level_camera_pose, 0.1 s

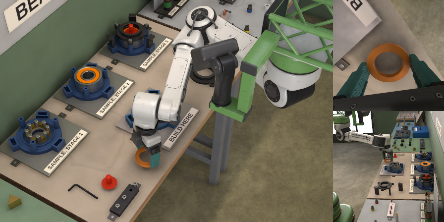R -54 1336 1051, 0 100 0, 51 0 -86, 80. Base. Camera 1364, 0 73 68, 100 0 0
R487834513500600500551500414080 B500500500

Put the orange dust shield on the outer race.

R487824516500600500551500414077
